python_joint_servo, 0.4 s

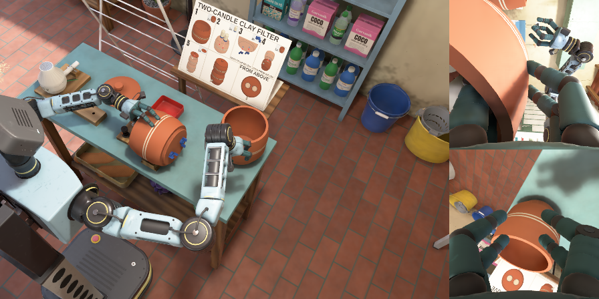R joints 107 77 -94 104 -103 85 83, 521 -428 1051, 39 -17 -91, -47 81 -35, 40, tips 18 -28 131, 19 28 131, -19 28 131, -19 -28 131. L joints 47 29 -56 92 -53 43 -72, 486 -87 1025, 0 -100 -7, 0 -7 100, 0, tips 19 7 129, 19 -10 130, -19 -10 131, -19 7 131. Torso joints 679. Base. Camera -137 -693 2194, 48 23 -85, 52 -85 6
right.servo_j([1.863, 1.351, -1.641, 1.807, -1.791, 1.480, 1.442])
right.gripper.move(0.040)
right.move_thumb(0.018, -0.028, 0.131)
right.move_index(0.019, 0.028, 0.131)
right.move_middle(-0.019, 0.028, 0.131)
right.move_ring(-0.019, -0.028, 0.131)
left.servo_j([0.825, 0.500, -0.972, 1.605, -0.926, 0.752, -1.251])
left.gripper.move(0.000)
left.move_thumb(0.019, 0.007, 0.129)
left.move_index(0.019, -0.010, 0.130)
left.move_middle(-0.019, -0.010, 0.131)
left.move_ring(-0.019, 0.007, 0.131)
torso.move(0.679)
base.move(0.000, 0.000, 0.000)

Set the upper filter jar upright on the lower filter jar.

right.servo_j([1.864, 1.355, -1.640, 1.813, -1.792, 1.479, 1.444])
right.gripper.move(0.041)
left.servo_j([0.937, 0.537, -1.038, 1.646, -0.996, 0.740, -1.100])
left.move_thumb(0.019, -0.019, 0.112)
left.move_index(0.019, 0.031, 0.097)
left.move_middle(-0.019, 0.032, 0.097)
left.move_ring(-0.019, -0.033, 0.096)
base.move(0.000, 0.000, 0.001)
